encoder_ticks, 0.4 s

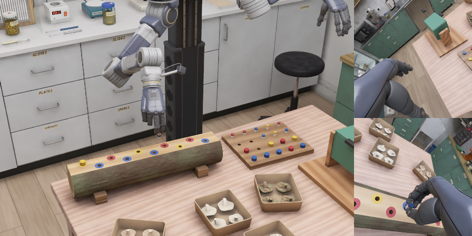R joints 68 56 -55 91 37 -84 20, 525 -448 1046, 0 0 -100, 93 -37 0, 4, tips 15 38 124, 24 57 125, 6 56 125, -10 42 58, -22 41 53. L joints -29 104 62 104 -74 -104 -71, 458 319 1237, 0 0 -100, -100 0 0, 96, tips 15 12 123, 21 -106 124, 4 -106 125, -13 -107 122, -28 -104 102. Torso joints 654. Base. Camera 1801 -1053 1915, -76 40 -51, 47 88 -1
2824,2685,1423,3085,2474,1089,2275,4,15,38,124,24,57,125,6,56,125,-10,42,58,-22,41,53,1722,3232,2755,3236,1206,866,1236,96,15,12,123,21,-106,124,4,-106,125,-13,-107,122,-28,-104,102,654,0,0,2048

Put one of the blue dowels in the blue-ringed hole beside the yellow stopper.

2850,2743,1458,2923,2489,1150,2226,0,16,44,122,23,53,124,6,54,124,-10,41,58,-21,41,53,1723,3232,2754,3234,1205,865,1236,96,15,12,123,21,-106,124,4,-106,125,-13,-107,122,-28,-104,102,653,0,0,2048
